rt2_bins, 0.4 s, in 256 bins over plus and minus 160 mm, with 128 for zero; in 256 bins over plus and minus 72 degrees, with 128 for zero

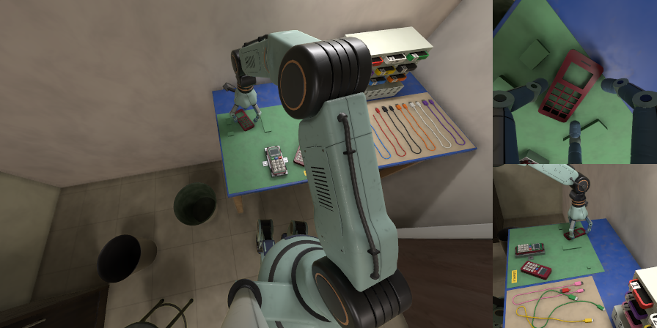R 541 241 27, 0 0 -100, 55 -83 0, 83, tips 0 -50 146, 42 25 146, -42 25 146. Base. Camera 35 213 619, 41 2 -91, 5 -100 0

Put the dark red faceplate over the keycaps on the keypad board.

0 128 127 124 128 128 128 106 128 128 128 128 128 128 128 128 128 128 128 128
